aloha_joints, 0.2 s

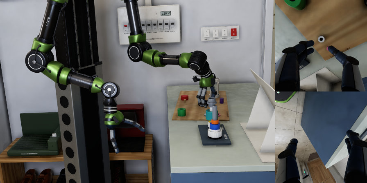R joints -25 -31 103 -17 -75 -21, 296 -145 878, 47 28 -83, 42 76 50, 126, tips 0 -75 146, 12 74 147, -12 74 147. L joints -4 1 91 -39 -84 -100, 484 263 957, 0 -1 -100, 27 96 -1, 37, tips 0 28 146, 12 -27 147, -12 -27 147. Torso joints 840. Base. Camera 1230 -1355 1500, -57 78 -26, 82 57 -5
[-0.063, 0.010, 1.594, -0.677, -1.463, -1.750, 0.30, 0.000, 0.028, 0.146, 0.012, -0.027, 0.147, -0.012, -0.027, 0.147, -0.442, -0.539, 1.796, -0.298, -1.301, -0.374, 1.00, 0.000, -0.075, 0.146, 0.012, 0.074, 0.147, -0.012, 0.074, 0.147, 0.840, 0.000, 0.000, 0.000]

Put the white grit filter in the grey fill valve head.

[-0.064, 0.010, 1.571, -0.687, -1.446, -1.736, 0.30, 0.000, 0.028, 0.146, 0.012, -0.027, 0.147, -0.012, -0.027, 0.147, -0.442, -0.540, 1.796, -0.299, -1.301, -0.373, 1.00, 0.000, -0.075, 0.146, 0.012, 0.074, 0.147, -0.012, 0.074, 0.147, 0.840, 0.000, 0.000, 0.000]
